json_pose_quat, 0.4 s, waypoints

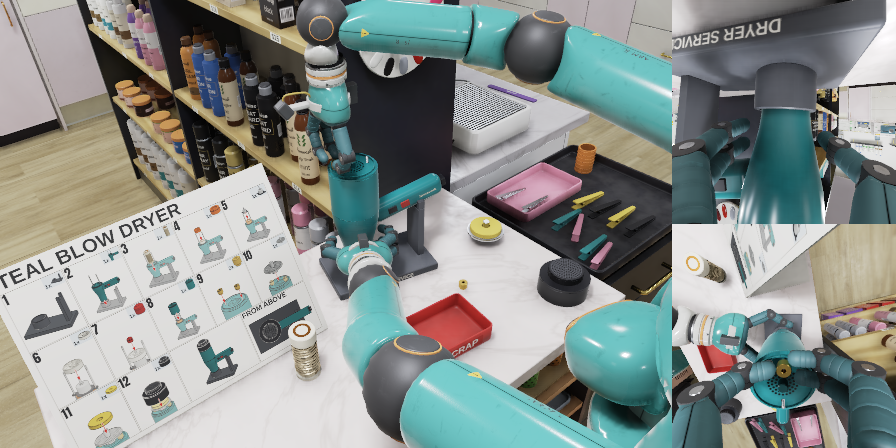R 594 -290 248, 1 0 -100, 78 -62 1, 14, tips 0 -17 130, 12 12 129, -12 17 132. L 571 -312 85, 50 -80 -34, 85 53 1, 74, tips 0 46 145, 12 -45 146, -12 -46 147. Base. Camera 197 410 735, 40 -69 -60, -89 -45 -8
{"right": {"position": [0.594, -0.290, 0.248], "rotation": [0.003, 0.901, 0.434, 0.006], "gripper": 0.014, "thumb": [0.000, -0.017, 0.130], "index": [0.012, 0.012, 0.129], "middle": [-0.012, 0.017, 0.132]}, "left": {"position": [0.571, -0.312, 0.085], "rotation": [0.503, 0.398, 0.716, -0.276], "gripper": 0.074, "thumb": [0.000, 0.046, 0.145], "index": [0.012, -0.045, 0.146], "middle": [-0.012, -0.046, 0.147]}, "base": [0.000, 0.000, 0.000]}

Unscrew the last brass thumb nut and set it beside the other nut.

{"right": {"position": [0.597, -0.295, 0.248], "rotation": [-0.001, 0.999, -0.036, 0.006], "gripper": 0.015, "index": [0.012, 0.015, 0.130], "middle": [-0.012, 0.017, 0.131]}, "left": {"position": [0.570, -0.312, 0.085]}}
